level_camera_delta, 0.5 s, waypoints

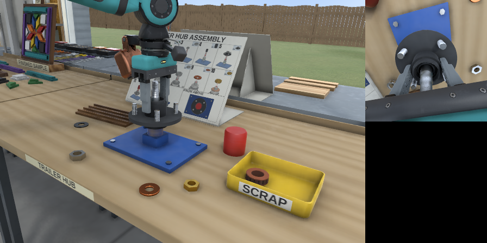R -60 207 654, 0 100 0, -58 0 -82, 56. Base. Camera 325, 1 36 93, 100 -3 0

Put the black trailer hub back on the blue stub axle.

R500501500500500500517 B500500500
